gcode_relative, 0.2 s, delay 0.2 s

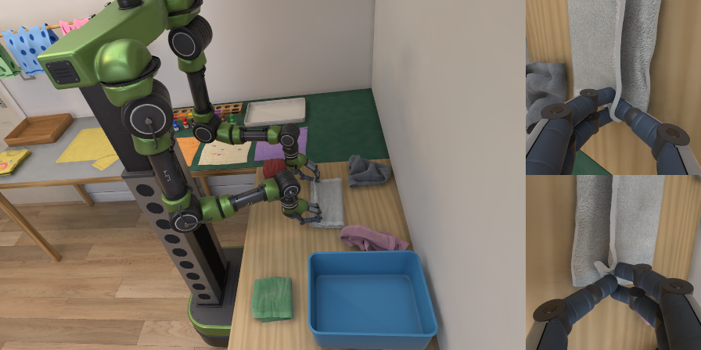R 455 -71 39, 60 19 -77, 76 17 63, 0, tips 0 -5 142, 12 10 146, -12 3 143. L 454 150 38, 62 -11 -78, -77 6 -63, 0, tips 0 7 146, 12 -6 148, -12 -4 148. Base. Camera 508 -933 1062, -18 73 -66, 98 9 -17

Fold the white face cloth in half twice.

T1 G91 G1 X-0.5 Y-0.5 Z-0.5 A0.0 B0.3 C-0.2 S0.0
T2 G91 G1 X-0.5 Y-0.1 Z-0.3
